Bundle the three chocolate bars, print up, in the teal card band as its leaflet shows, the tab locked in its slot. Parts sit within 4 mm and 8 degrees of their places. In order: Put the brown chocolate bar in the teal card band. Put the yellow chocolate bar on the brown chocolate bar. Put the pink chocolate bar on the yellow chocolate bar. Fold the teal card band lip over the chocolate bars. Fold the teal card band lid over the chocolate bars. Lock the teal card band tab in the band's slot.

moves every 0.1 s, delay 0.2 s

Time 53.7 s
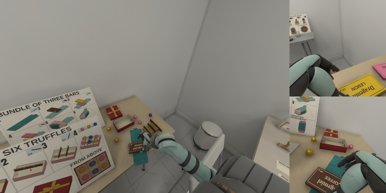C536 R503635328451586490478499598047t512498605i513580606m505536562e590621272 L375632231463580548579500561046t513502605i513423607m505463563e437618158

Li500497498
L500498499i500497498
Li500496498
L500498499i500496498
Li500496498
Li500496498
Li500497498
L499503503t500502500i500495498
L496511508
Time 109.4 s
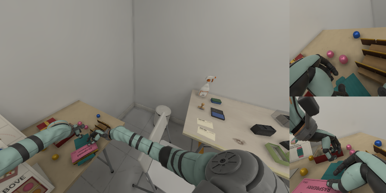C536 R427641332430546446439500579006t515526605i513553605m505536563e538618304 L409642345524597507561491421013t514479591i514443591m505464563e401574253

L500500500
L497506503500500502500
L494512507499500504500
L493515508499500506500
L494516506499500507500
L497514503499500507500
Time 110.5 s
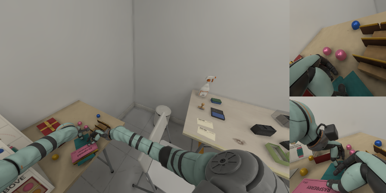C536 R427641332430546446439500579006t515526605i513553605m505536563e538618304 L406653348511599504561496421013t514479591i514443591m505464563e411580259

hold
hold
L500501499499500500500t501500501
L501502498498500499500
hold
L502502497i500499501
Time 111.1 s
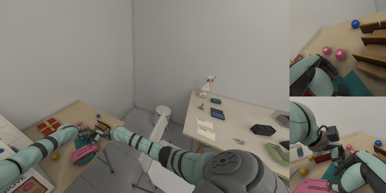C536 R427641332430546446439500579006t515526604i513553605m505536563e537618304 L405653348511599504562496421013t514479590i514443591m505464563e411580260

Rt484498499 L503502497
L503502497t500502501
L503502497
L502502497t500503502
hold
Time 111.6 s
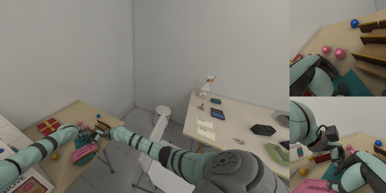C536 R427641332430546446439500579006t515526604i513553605m505536563e537618304 L406653348512599503561495421012t515477590i514442591m505464563e411580259

L501502498i500501502
hold
Lt499503501
Lt499503501i499502501
L501501498
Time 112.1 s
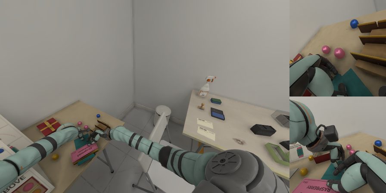C536 R427641332430546446439500579006t515526604i513553605m505536563e537618304 L406653347512599503562495421013t515478591i514441592m505464563e410580259

L501500498
L500498498500500499500
Rt483498498 L500497498500500498500i500503500
L501496499501500497500t500499499i500503499
L501494499t500498499
L501494498501500498500i500504498
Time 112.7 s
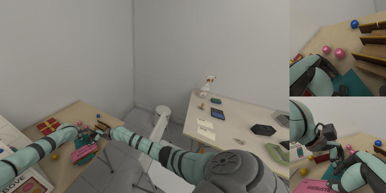C536 R427641332430546446439500579006t515526604i513553605m505536563e538618303 L407652347513599503561494421016t514481592i514441593m505464563e409579258

L501495498501500498500
Rt483499499 Li500504498
L501498499500500499500i501504498
Li501504497
hold
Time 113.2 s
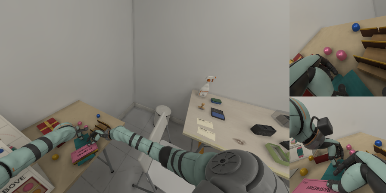C536 R427641332430546446439500579006t515525604i513553605m505536563e538618303 L407650347516599505561494421014t514479591i514441593m505464563e407579256

Li500499500
L497501502500500499500
L495502504500500498500i499498502
L497504503500500498500
L499506501
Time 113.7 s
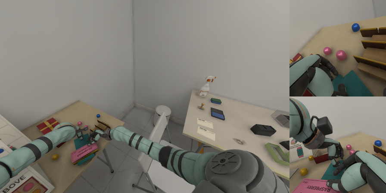C536 R427641332430546446439500579006t515526605i513553605m505536563e538618304 L406650347517598505561493421013t514479591i515444591m505464563e407579257

L500505499
Rt484498498 L500503498
L501501498
L502501497
L502501497
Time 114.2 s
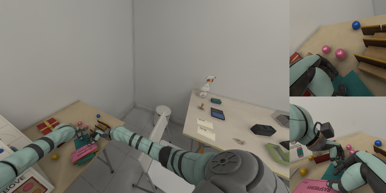C536 R427641332430546446439500579006t515526605i513553605m505536563e537618304 L406653348519598505561492421013t514479591i514443592m505464563e409581258

L502501497
L502499497i500500499
L501497498
L501495498500500499500
L501494498501500498500i500502500e495495499
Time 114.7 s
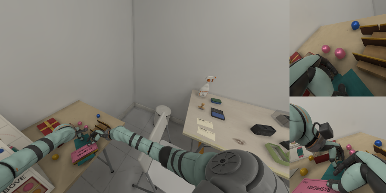C536 R427641332430546446439500579006t515526605i513553605m505536563e538618304 L407653347519598505561492421014t514479591i514441592m505464563e408580257

L501495498502500499500
L501495498503500499500
hold
Li500503499
Li501504499
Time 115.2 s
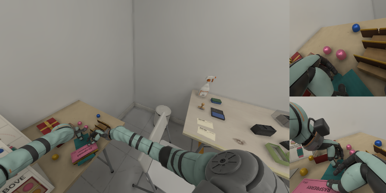C536 R427641332430546446439500579006t515526605i513553605m505536563e538618303 L407650346521598508561493421014t514479591i514440592m505464563e405578255

hold
Li501504499
hold
Li500504499
hold
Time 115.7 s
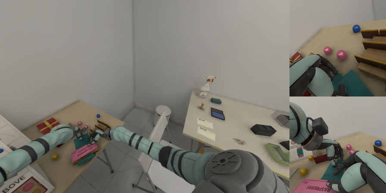C536 R427641332430546446439500579006t515526605i513553605m505536563e538618303 L407650346521597508561493421014t514479591i514441592m505464563e405578255

L501500499501500501500
L501501498506499504500
Rt483498498 L501502497511499506500
L502503496511500507500
L503503495509500506500i500501499
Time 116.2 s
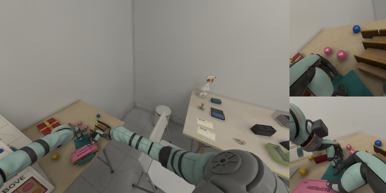C536 R427641332430546446439500579006t515526605i513553605m505536563e538618303 L407650346518598512561498421013t514479591i514443591m505464563e404579254

L503502494i500501500
L504502494499500499500
L503500495494500496500i500500501
L503500496492500494500
L502500497492500494500i500499500
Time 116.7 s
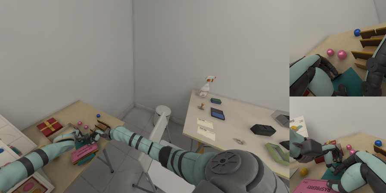C536 R427641332430546446439500579006t515526604i513553605m505536563e538618304 L408652344512597523561511422013t514479591i514444591m505464563e401583249

Rt484499498 L501500498493501494500e503491508
L499496500495501496500
L498492503497500498500
Rt483499499 L496491505498500498500
L495492506498500499500
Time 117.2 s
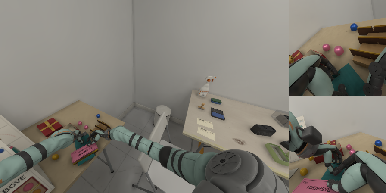C536 R427641332430546446439500579006t515526604i513553605m505536563e538618304 L409652343521597510561495421013t514479591i514443591m505464563e402579252

L495496506
L496501505
L498505503
L499507501
L499505500
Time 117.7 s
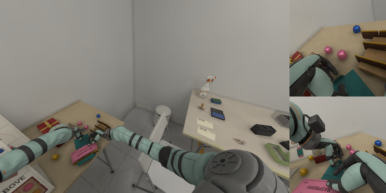C536 R427641332430546446439500579006t515526605i513553605m505536563e537618304 L407650346523597508561492421013t514479591i514443591m505464563e404577255

hold
hold
hold
L501501498
L501503497
L501502496
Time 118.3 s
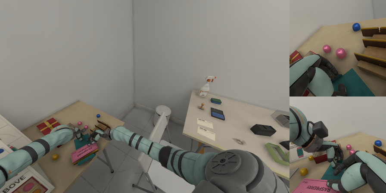C536 R427641332430546446439500579006t515526605i513553605m505536563e538618304 L407652346523597508561492421013t514479591i514443591m505464563e406579256

L502500496
Rt484498498 L502500497
L501499498
L501498498
L501496499500500499500
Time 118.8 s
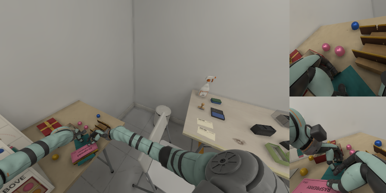C536 R427641332430546446439500579006t515526605i513553605m505536563e537618304 L407653345523597508561492421013t514479591i514442591m505464562e405579254

L500495499
L501494499i500501500
L501492499
L501490498
L501489498
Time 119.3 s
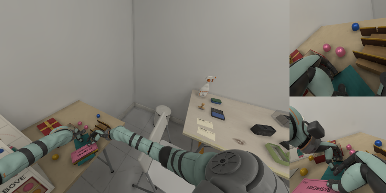C536 R427641332430546446439500579006t515526604i513553605m505536563e538618304 L408651344523597508561492421014t514479591i514441592m505464563e403578254

Rt483498498 L502487497i500502500
L503486496
L503486495i500503499
L505486494e493489498
L505487493
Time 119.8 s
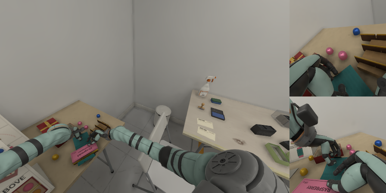C536 R427641332430546446439500579006t515526604i513553605m505536563e538618304 L409645343523597508561492421014t514479591i514441592m505464563e400575252

L506488492i500504499
Rt484499498 L506489492
L505491493i500503499
Rt483499499 L504492494
L503495497i500501499
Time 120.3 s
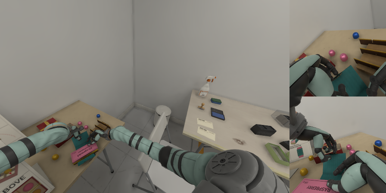C536 R427641332430546446439500579006t515526604i513553605m505536563e538618304 L411638339523597508561492421013t514479591i514443592m505464563e396570249

hold
hold
Li500499500
L498500500
L492502505
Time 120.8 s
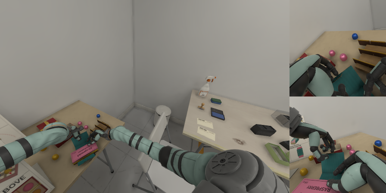C536 R427641332430546446439500579006t515526605i513553605m505536563e538618304 L413637338523597508561492421012t514479591i514444591m505464563e394569248

L484505510
L480515511i500499501
L481526510
L489528506
Rt483498498 L497524501
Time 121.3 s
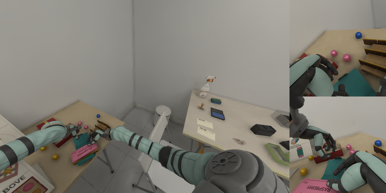C536 R427641332430546446439500579006t515526605i513553605m505536563e537618304 L407640342524597508561491421013t514479591i514443591m505464563e397571250

L501517497
L502510495
L504501494
L504493494
L505488493i500502499
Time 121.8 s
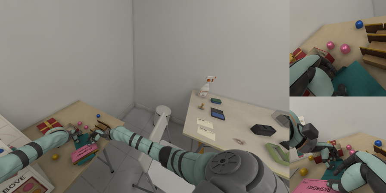C536 R427641332430546446439500579006t515526605i513553605m505536563e538618304 L404652342524597508561491421013t514479591i514442592m505464563e401578252

L506484492
L505484492e491488496
L505487494i500502499
L503492496
Li500503499m500499500
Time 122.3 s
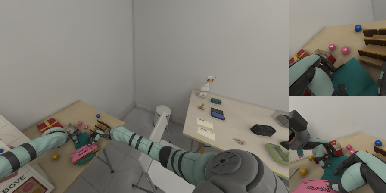C536 R427641332430546446439500579006t515526605i513553605m505536563e538618304 L407646339523597508561492421014t514479591i514441592m505464563e396574248

hold
hold
R503494499t483491498i499506500
R508485499t483484497i499511500 L501499499
R521485492t488476497i500516500 L504494495
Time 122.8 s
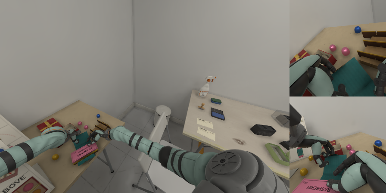C536 R427641332430546446439500579006t515526605i513553605m505536563e538618304 L407644338523597508561492421014t514479591i514442592m505463562e395573248

R534489481502500499500t494473496i500517500 L508489490
R538496472t509483501i500518500 L510486487m499500501
R537502467501499499500t513493502 L511486486
R532507466501499499500 L510488486
R527512466t506502501 L510490486i500502500
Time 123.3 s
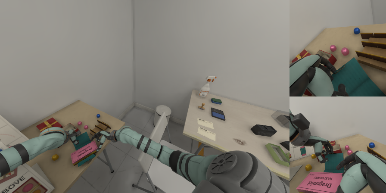C536 R440636324430549447440500580046t500497602i513575606m505536563e552622298 L410640334523597508561492421014t514479591i514442591m505463562e393571244

R522516468500499499500 L511491486
R517518471501499498500 L511491486
R501515476 L511493485
R485509484501500499500 L511496484
R480503497 L511498485
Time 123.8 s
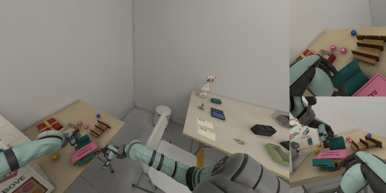C536 R454644308432551448439500579049t512497604i513581606m505536563e566627284 L416635327523597508561492421013t514479591i514443592m505463563e389568240

R482498508500500500500 L511499486
R488495511499500501500e486499511 L511500487i500500499e498498498
R493494509498500502500e491499509 L511501488
R497495505i500501499e495499506 L510502488
L509503489
